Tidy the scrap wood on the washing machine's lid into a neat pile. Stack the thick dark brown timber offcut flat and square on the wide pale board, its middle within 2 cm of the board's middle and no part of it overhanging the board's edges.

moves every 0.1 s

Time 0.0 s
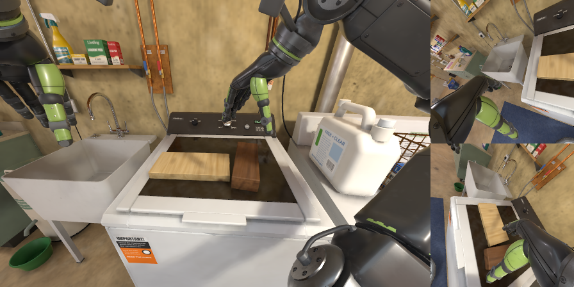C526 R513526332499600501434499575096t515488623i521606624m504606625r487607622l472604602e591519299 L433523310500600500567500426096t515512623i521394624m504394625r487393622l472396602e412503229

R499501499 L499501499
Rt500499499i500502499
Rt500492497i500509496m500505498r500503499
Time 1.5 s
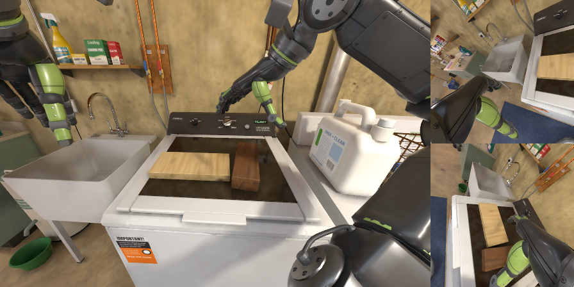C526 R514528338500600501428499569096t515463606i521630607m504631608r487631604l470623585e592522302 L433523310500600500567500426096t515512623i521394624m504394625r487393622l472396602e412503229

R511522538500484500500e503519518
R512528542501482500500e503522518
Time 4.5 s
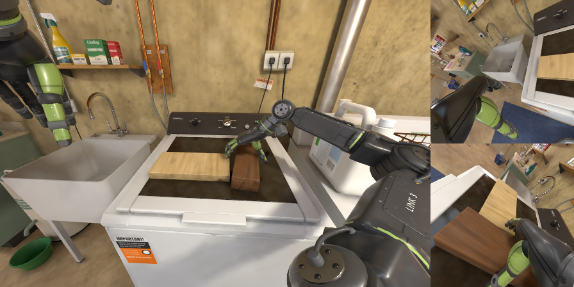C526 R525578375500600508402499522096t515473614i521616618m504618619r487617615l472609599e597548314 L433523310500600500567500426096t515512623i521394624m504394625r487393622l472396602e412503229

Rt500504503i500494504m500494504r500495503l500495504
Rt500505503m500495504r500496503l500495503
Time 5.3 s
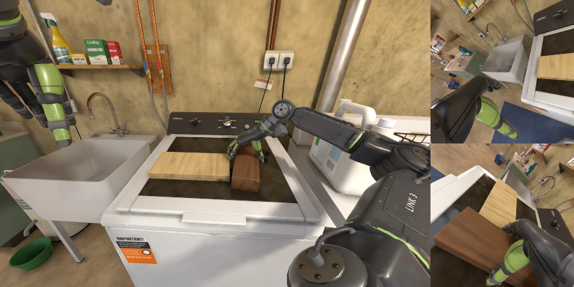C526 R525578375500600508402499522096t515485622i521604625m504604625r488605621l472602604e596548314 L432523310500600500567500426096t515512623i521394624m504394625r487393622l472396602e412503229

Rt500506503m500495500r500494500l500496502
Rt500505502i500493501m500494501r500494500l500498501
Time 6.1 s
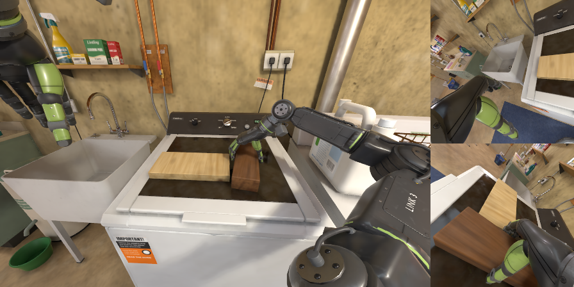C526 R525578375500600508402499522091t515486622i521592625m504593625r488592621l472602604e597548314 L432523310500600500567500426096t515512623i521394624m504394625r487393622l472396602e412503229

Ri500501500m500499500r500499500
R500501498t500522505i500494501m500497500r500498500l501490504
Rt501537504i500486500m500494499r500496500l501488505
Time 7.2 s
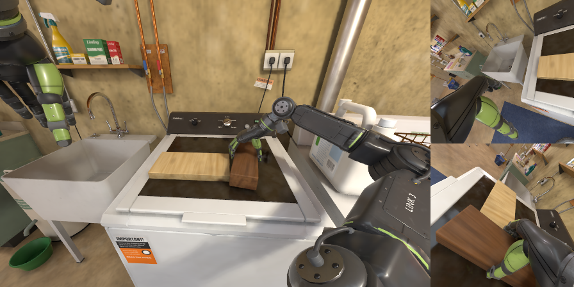C526 R524574374500600508402499521084t517493624i521593625m504593625r487593622l472592608e596549314 L432523310500600499567499426096t515512623i521394624m504394625r487393622l472396602e411503228

R497466496500506500500t497540500i500476500l501498501
R495473496500512501500
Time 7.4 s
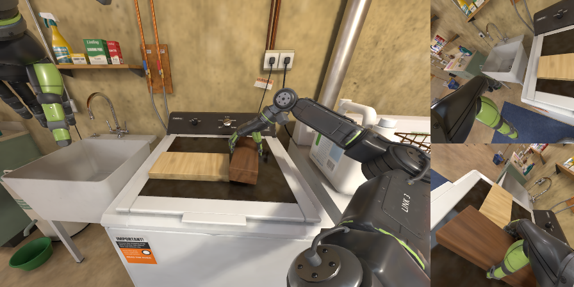C526 R524567374500600507403498525084t517493624i521593625m504593625r488593622l473592608e594550317 L432523310500600500567500426096t515512623i521394624m504394625r487393622l472396602e411503228

R493482496500516501500
R491487497501519501500t496540500l500499500
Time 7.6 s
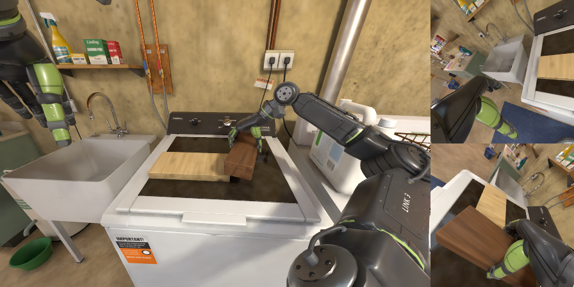C526 R523564373500600507407498537084t517493624i521593626m504593625r488593622l473592608e594548317 L432523310500600500567499426096t515512623i521394624m504394625r487393622l472396602e411503228

R489489497501519502500t495540500l501497501
R485491497500519502500
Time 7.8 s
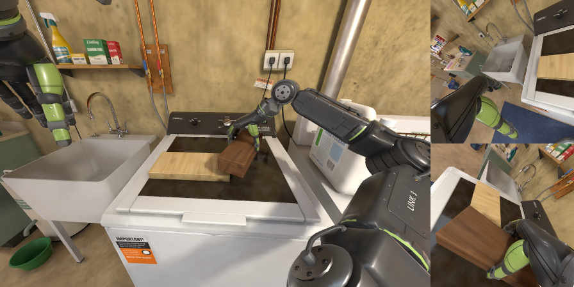C526 R520561373500600508413496550084t516493624i521593626m504593625r487593621l472593608e594545315 L432523310500600500567500426096t515512623i521394624m504394625r487393622l472396602e411503229

R482492498500519502500
R477493498500520501500m501486499l500499500e489462492
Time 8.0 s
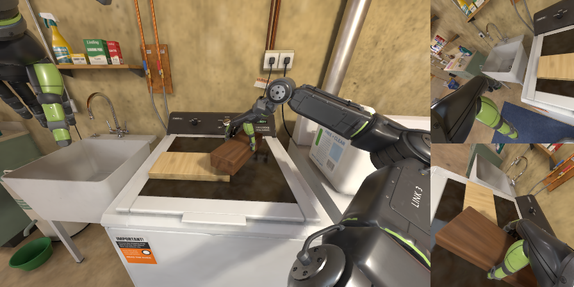C526 R517560373500600507421496562084t515493624i521593626m504593625r488593621l473592608e593539314 L432523310500600500567500426096t515512623i521394624m504394625r487393622l472396602e411503229

R474494498500520501500l500498501e484457492
R469496498500519502500e477455494
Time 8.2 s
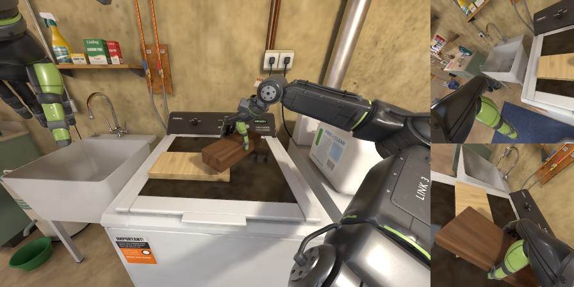C526 R511559373501600507431495573084t515493624i521593626m504593625r488593621l473593608e590530312 L432523310500600499567500426096t515512623i521394624m504394625r487393622l472396602e411503229

R467497499501519502500l500495502
R464499499501520502500l500499500
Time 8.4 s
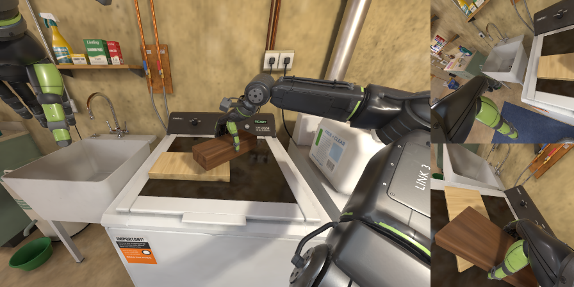C526 R504558373501600507442494581084t515493624i521593626m504593625r488593621l473593608e583520311 L432523310500600500567500426096t515512623i521394624m504394625r487393622l472396602e412503229

R462500500500520502500t497539500l501498501
R460501500500519502500e454470506 L500501498
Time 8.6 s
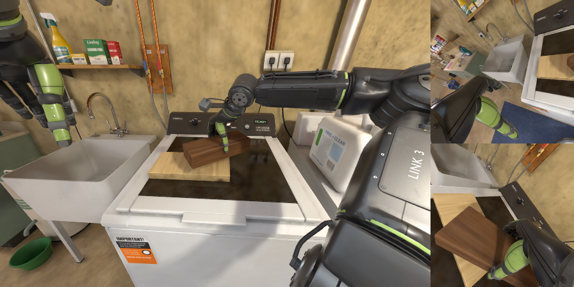C526 R496559374500600507455494589084t515493624i521592626m504593626r488593621l473593608e574511311 L433523310500600500567500426096t515512623i521394624m504394625r487393622l472396602e412503229

R459502500501519502500e454481512
R461504499501520502500e455488515
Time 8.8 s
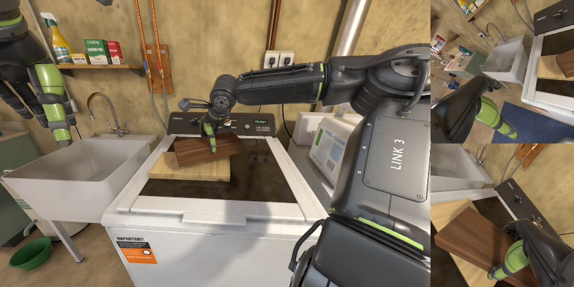C526 R487559374501600507468493594085t514493624i521592626m504593626r488593621l473593608e564506314 L433523310500600500567500426096t515512623i521394624m504394625r487393622l472396602e412503229

R464505499500520502500t499540501i499477499l500499500e456493515
R470505499500518502500e460496513
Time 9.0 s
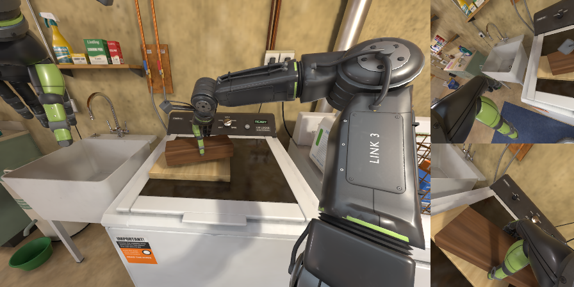C526 R479561374500600507482493598085t514493624i521592626m504593626r488593621l473593608e554505317 L433523310500600500567499426096t515512623i521394624m504394625r487393622l472396602e412503229

R477505499501517502500l499495502e466499510
R486504499501514502500e477503509
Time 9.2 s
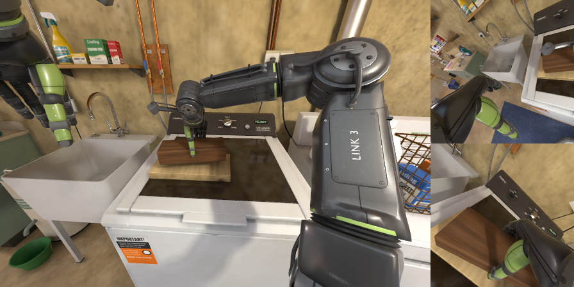C526 R474562374500600508495492600085t514493624i521592626m504593626r488593621l473593608e547504319 L433523310500600499567499426096t515512623i521394624m504394625r487393622l472396602e412503229

R493504498500511501500e486505509
R498501498500506501500m500487499l500499500e493504506
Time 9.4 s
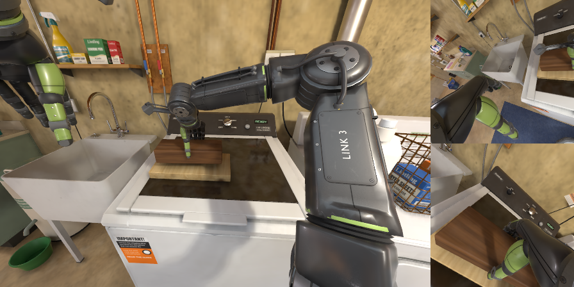C526 R472563374500600507504493600085t514493624i520592626m504593626r488593621l472592608e544506321 L433523310500600500567499426096t515512623i521394624m504394625r487393622l472396602e413503229

Rt499540501l501498501
R501499499500500500500
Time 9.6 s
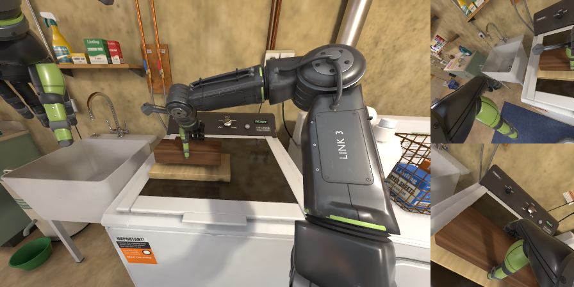C526 R472563374499600508506492600085t514493624i520592626m504593626r488593621l472592608e543506322 L433523310500600500567499426096t515512623i521394624m504394625r487393622l472396602e412503229

hold
Rl500499500
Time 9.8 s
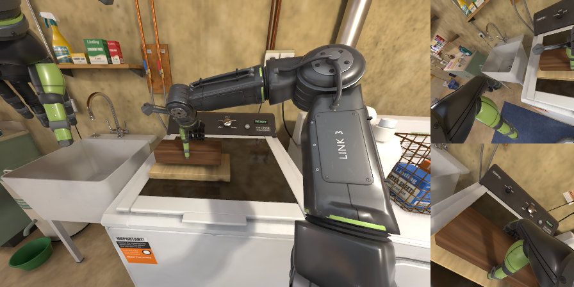C526 R472563374500600507506493600085t514493624i520592626m504593626r488593621l473593608e543506322 L433523310500600500567500426096t515512623i521394624m504394625r487393622l472396602e412503229

R500498498
Rl500496501
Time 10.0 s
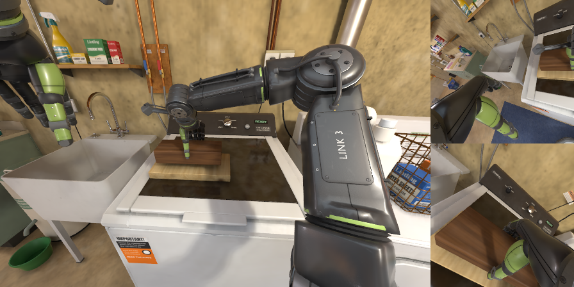C526 R472564375500600507506493600085t514493624i520592626m504593626r488593621l472593608e543506322 L433523310500600500567499426096t515512623i521394624m504394625r487393622l472396602e412503229

hold
hold
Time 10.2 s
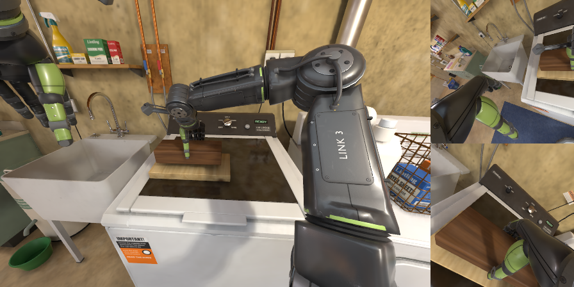C526 R472563374500600507506493600085t514493624i520592626m504593626r488593621l472592608e543506322 L433523310500600500567499426096t515512623i521394624m504394625r487393622l472396602e412503229

R502503498501501500500t500539501l500498501
R504508497502501500500e504505505
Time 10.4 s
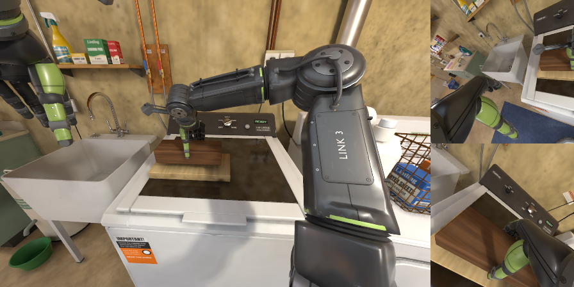C526 R473564374500600508506492599085t514493624i520592626m504593626r488593621l472592608e543506322 L433523310500600500567499426096t515512623i521394624m504394625r487393622l472396602e412503229

R504511498502501500500e504508508
R502510499l500496501e502508508
